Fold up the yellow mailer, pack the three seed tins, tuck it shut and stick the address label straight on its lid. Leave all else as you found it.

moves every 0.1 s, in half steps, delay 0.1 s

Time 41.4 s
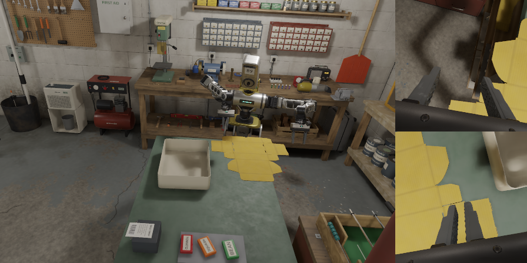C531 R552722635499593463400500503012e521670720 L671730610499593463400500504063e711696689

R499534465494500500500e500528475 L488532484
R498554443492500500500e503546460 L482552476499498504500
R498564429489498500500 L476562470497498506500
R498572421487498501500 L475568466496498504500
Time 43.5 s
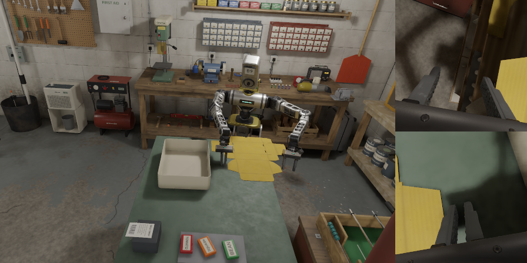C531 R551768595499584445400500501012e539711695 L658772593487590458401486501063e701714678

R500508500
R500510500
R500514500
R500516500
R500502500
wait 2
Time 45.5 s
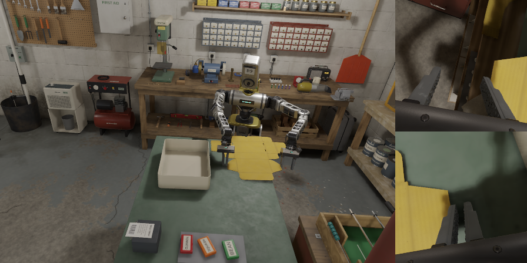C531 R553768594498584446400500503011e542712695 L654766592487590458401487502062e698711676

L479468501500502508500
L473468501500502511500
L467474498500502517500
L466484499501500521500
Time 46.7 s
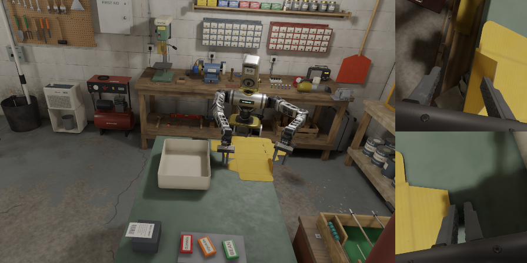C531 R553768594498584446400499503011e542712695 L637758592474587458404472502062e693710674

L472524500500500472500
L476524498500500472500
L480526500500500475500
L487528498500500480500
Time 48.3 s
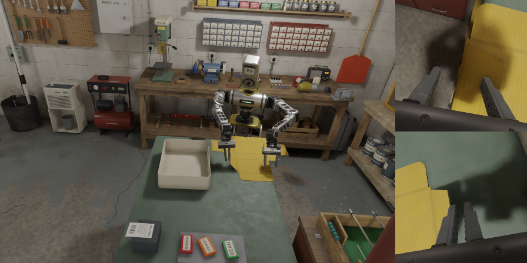C531 R557758594512583445401516503011e539709695 L628766592502590457400503502062e675709669

R530490499499500476500
R530494502499498479500
R535498505499498487500
R537504506497500497500
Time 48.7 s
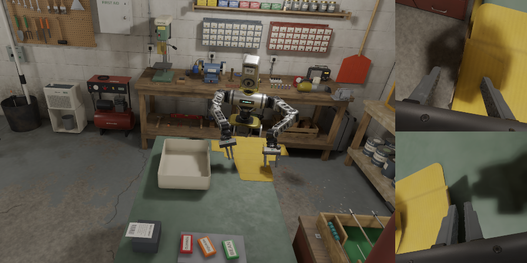C531 R564755595526579444406533503011e536709696 L628766592502590457400503502062e675709669

R540508506497502508500
R541512508498500518500
R542516509500500523500
R538524508498500524500
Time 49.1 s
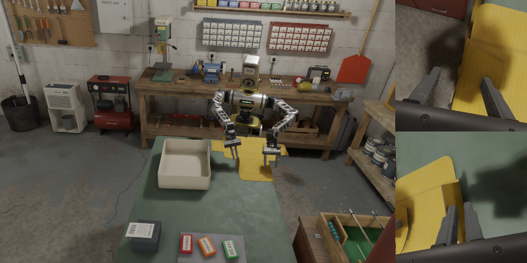C531 R572757596520580443403526503012e540705696 L628766592502590457400503502062e675709669

R532528505500500525500
R527530502501500527500
R521532499502500525500
R516532499501500521500
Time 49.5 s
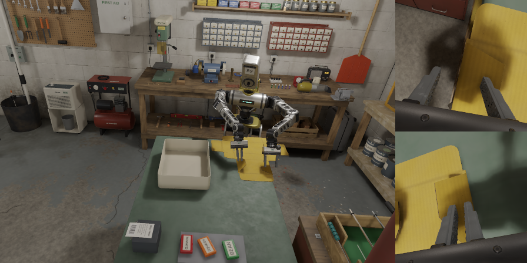C531 R579762597504582442400507503012e550706694 L628766592501590457400503502062e675709669

R508532500501500513500
R501532499
R500522497501500501500
R499516499
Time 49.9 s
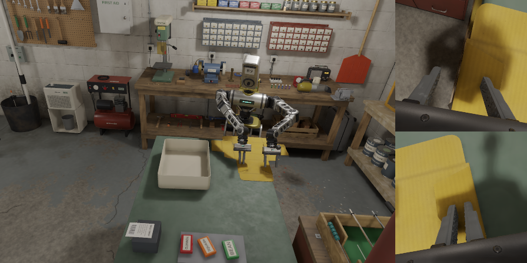C531 R581766598498582442400500503012e554708694 L628766592501590457400503502062e675709669

hold
R499514499 L500514500
R496498499 L503500500501500501500
R490480498501500499500 L507482499503500506500
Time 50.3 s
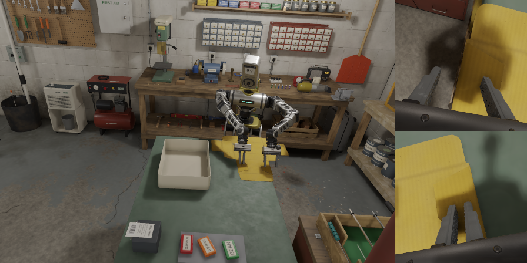C531 R581766598498582442400499503012e553708694 L628766592501590457400503502062e676709669

R482464498 L516466499
R473458501 L527460502
R457468505503500500500 L547468511507502499500
R440476513506500500500 L568474521516500499500
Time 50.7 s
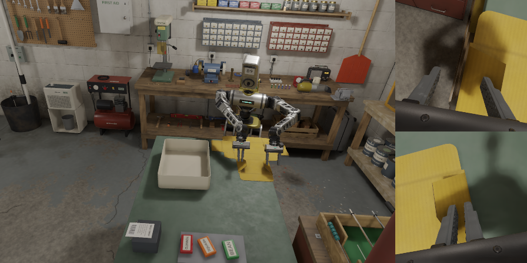C531 R576760598498582443400500503012e548703695 L632760593499591458400500502063e681706670

R429482530508500500500 L581484541523500500500e555484519
R426490547511500500500 L584494561528500500500e563488525
R430500563514500500500 L584504575533500499500e563494528
R435508571516500499500 L577512579534500501500
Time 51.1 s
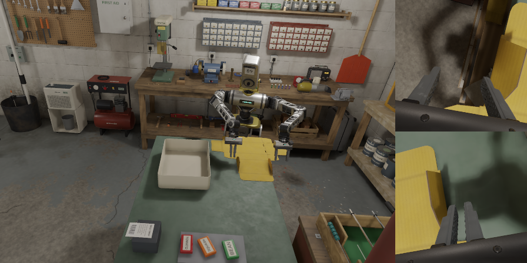C531 R563757604498585447400500503012e537697698 L647757600500596472400500502063e690704674

R441516574516500499500 L565526579531500506500
R447524571516500499500 L551540573528500512500
R462540556514500500500 L529554558520502517500
R478552538513500502500 L509562541512502519500
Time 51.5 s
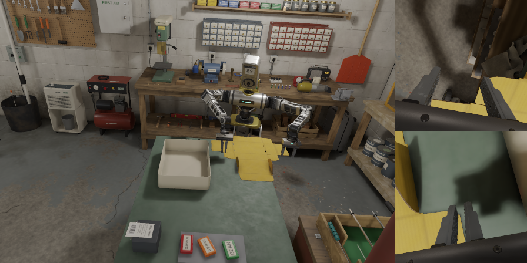C531 R551760619499590457400500503012e521692706 L662762617495600494400496502063e703706680

R491550520508500500500 L503558520507500513500
R497536506 L500544506
R499518501 L499524501
R500506500 L500508500
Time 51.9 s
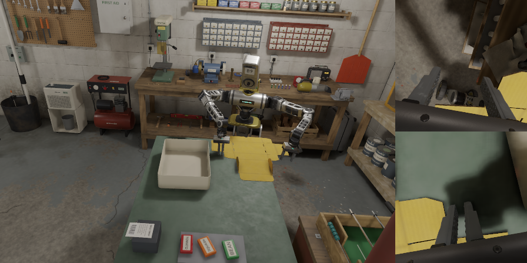C531 R548769625499593462400500503012e518695707 L663774622486599500401486502063e708712683

hold
hold
R510506504 L487500504
R520506509 L476500507
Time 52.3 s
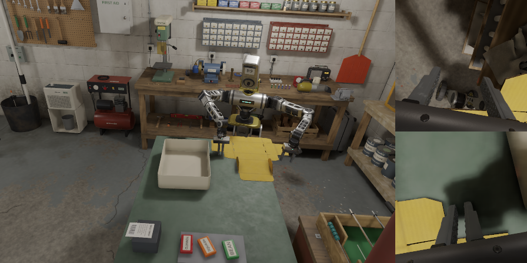C531 R548769625499592462400500503012e518695707 L663775622486599500401486502063e708712683

R522504509503500500500 L474494505
R518504507 L482488501
L489482500
L494478500
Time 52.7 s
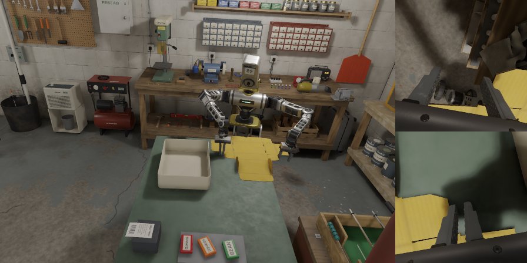C531 R550769626498593462400499504011e519694706 L659773623487599500401487502062e707712682

R510504502 L492472500
L492468500
L489464500500500503500
L486464500500500506500
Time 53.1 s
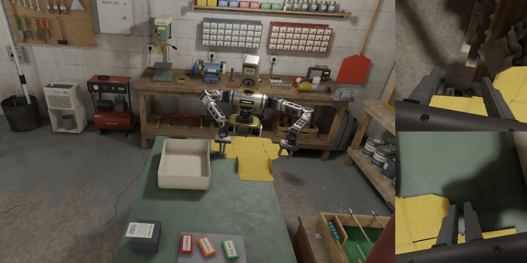C531 R550769626498593462400499504011e519694706 L657767623487599500401487502062e707709682

L482464501500500508500e497482500
L477466500501500510500
L476472498500500514500
L473482498500500520500
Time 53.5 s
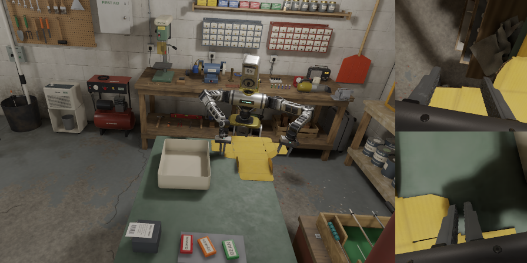C531 R551769626498593463400499504011e519694706 L653760624480598501402480502062e706707682

L472490500500500523500
L470492501500500520500
L465498501500500511500
L460502499
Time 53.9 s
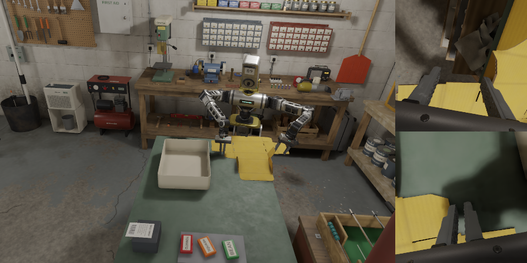C531 R551769626498593463400499503011e519694706 L647757624467594500406467502062e707708682

L456504501500500492500
L456508501500500480500
L459514501500500477500
L463520499500500477500
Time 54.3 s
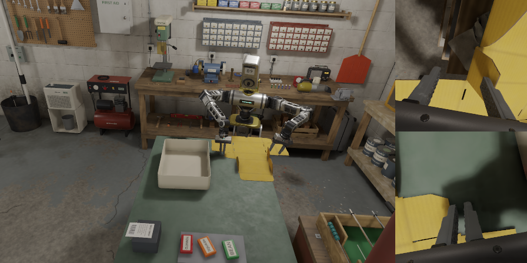C531 R551769626498593463400499503011e519694706 L639758624473596500404473502062e701707679

L469524500500500475500
L472526500500500472500
L477528500500500475500
L484530498499500479500
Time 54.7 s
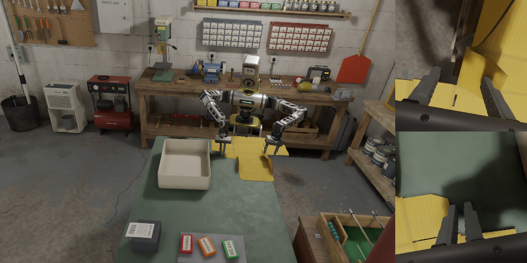C531 R551769626498593463400500503011e519694706 L631763624493600500400493502062e687705672

R508504500 L492530500499500484500
R511500500 L494528500499500490500
R511492500 L497520500
R513482499
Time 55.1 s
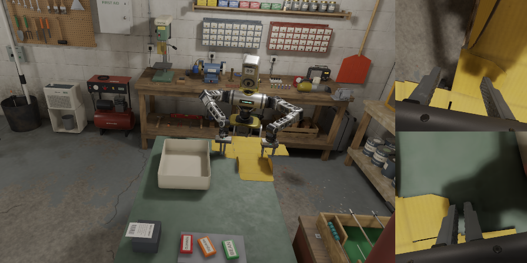C531 R551769626498593463400499504011e520694706 L629767624503600499400503502061e683706671

R514474497500498494500 L500520500503500497500
R516470499500498489500
R518470499499498484500
R521472499500500480500
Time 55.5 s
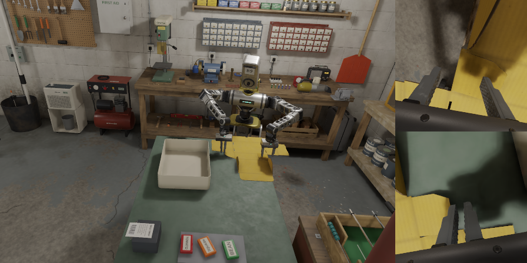C531 R552763626502593463400503503011e518693708 L629767624503600500400503502061e682706671

R525474498500500477500
R525476498500498475500
R528478498500498475500
R531484498500500475500
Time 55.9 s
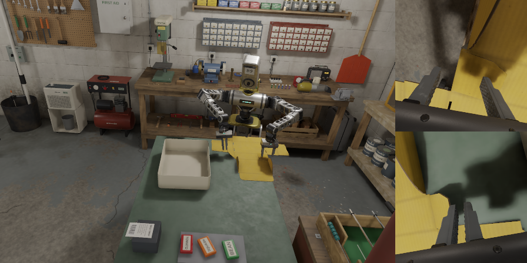C531 R556757626516591462402519503011e514694710 L629767624502600499400502502062e682706671

R531486498500500477500
R530490496500500480500
R533496496
R538502496
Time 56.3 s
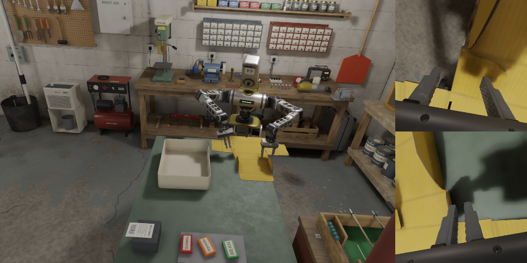C531 R563754626530588462406533503012e513696709 L629767624502600499400502502062e682706671

R544508496500498508500
R544512496500500517500
R544518496500500523500e558474477
R540526498501500524500
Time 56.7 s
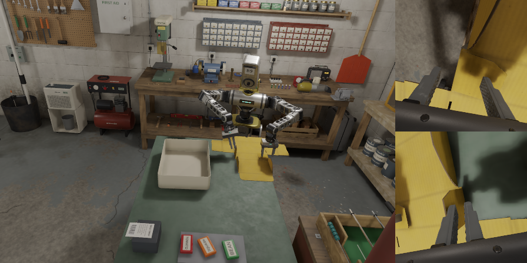C531 R572756626523589462403526503012e522693705 L629767624502600499400502502062e682706671

R534530498501500527500
R528534498501500527500
R524534496501500524500
R517536497501500518500
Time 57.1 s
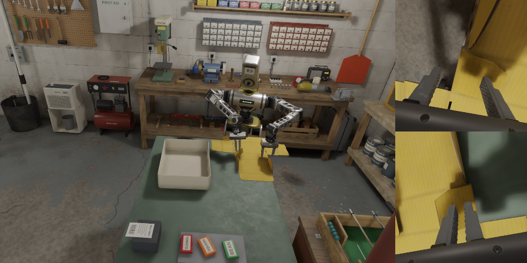C531 R579762625505592462400507503012e535691700 L629767624502600499400502502062e682706671

R510536499501500513500
R504534499
R501522499
hold
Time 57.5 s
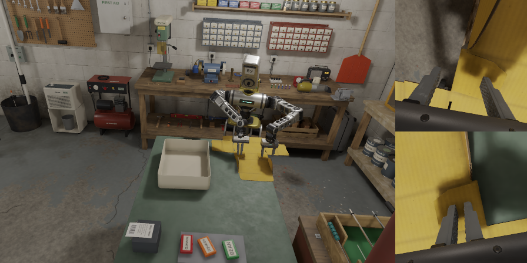C531 R581767625498593462400499503011e539693699 L629767624502600499400502502062e682706671

hold
R500514497 L500516500501500499500
R497496497 L503500500501500501500
R492476500501500499500 L507480502501500504500
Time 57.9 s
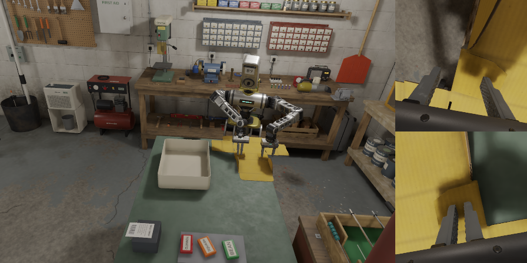C531 R581767625498593463400499503012e539693699 L630767624501600500400501502063e683706671

R481458510501500499500 L517462512
R477454528504500499500 L522454526
R482468553510500499500 L516470546e537478518
R487480579517500500500 L506486555e534482517
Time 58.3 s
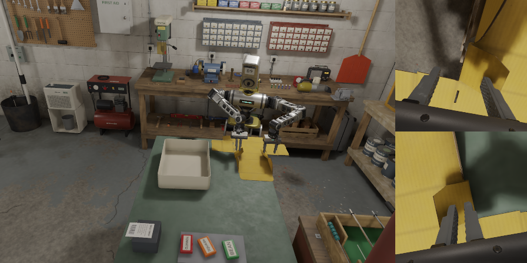C531 R577759629499594465400500503012e535689702 L633760628500600499400500502063e688703673

R479482596520500500500e457460536 L498496549e522490512
R462482598520500500500e447464543 L494500531
R453486584518500499500e444474543 L491506503
R455490563516500499500 L495510477
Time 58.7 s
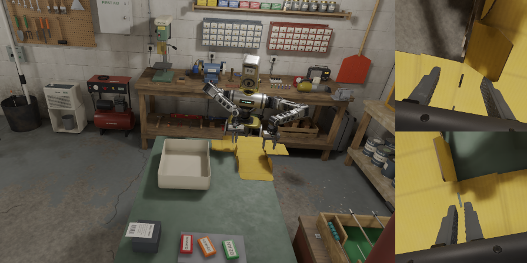C531 R571755651500598479400500503012e523680712 L632759636500600499400500502063e693701675

R471494534 L498516458
R490500513 L499516450
L499514453
L499510465
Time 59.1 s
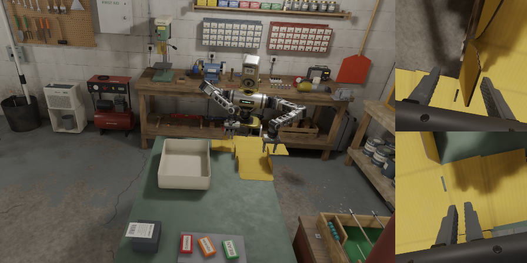C531 R567754655500598482400500503012e519679715 L632762628500600500400500502063e688703673

L499506482
hold
hold
L500500500
R499500501500500500488 L501500499500500500460
